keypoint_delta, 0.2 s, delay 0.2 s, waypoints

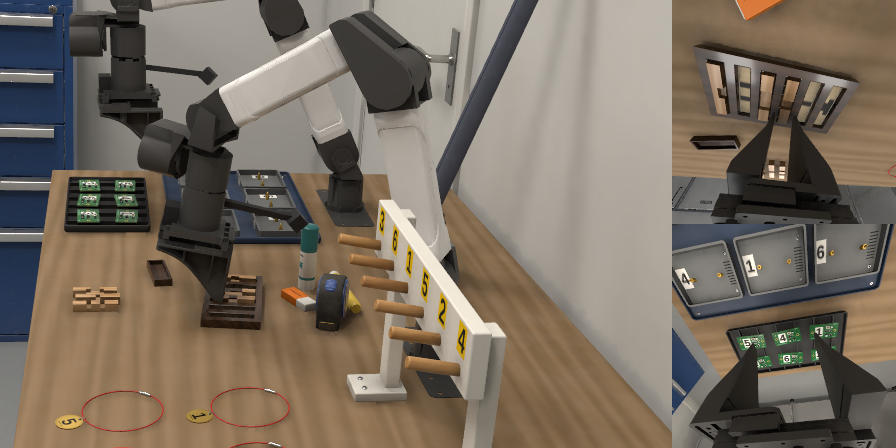R -266 523 1828, 3 100 -2, 23 -3 -97, 75. L -115 615 1426, -13 99 -1, 4 0 -100, 23. Camera 1442, 2 33 94, 100 -7 0

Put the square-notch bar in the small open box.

L500502500500500516501500484
